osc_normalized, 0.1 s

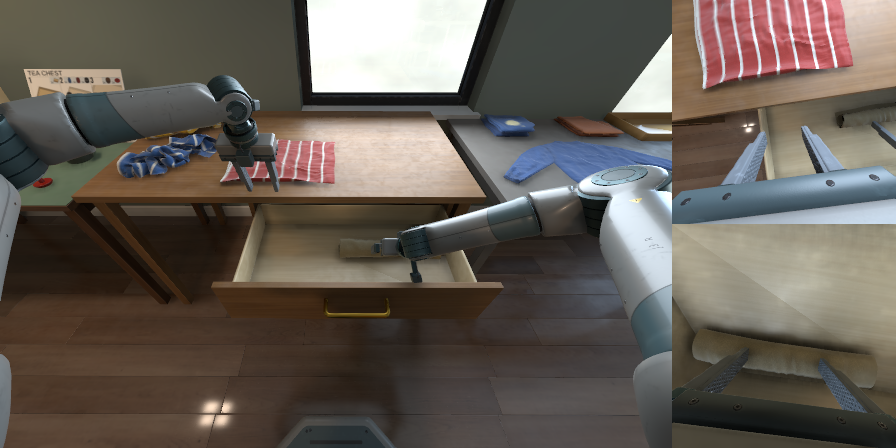R 673 -195 659, 57 0 -82, 0 100 0, 128. L 713 207 899, 24 0 -97, -1 -100 0, 64. Base. Head 0 45. Camera 138 0 1329, 70 0 -71, 0 -100 0

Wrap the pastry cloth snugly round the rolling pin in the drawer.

[0.006, 0.006, 0.006, 0.000, 0.000, 0.000, -1.00, 0.000, 0.000, 0.000, 0.000, 0.000, 0.000, 0.00, 0.000, 0.000, 0.000, 0.000, 0.000]
